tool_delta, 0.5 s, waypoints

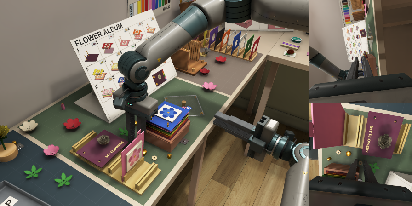R -43 618 646, 0 100 0, -84 0 55, 24. L 214 552 672, -78 0 63, 0 100 0, 16. Base. Camera 631, 1 59 81, 100 -2 0

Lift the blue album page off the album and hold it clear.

R500500500 L491500594500499500500 B500500500
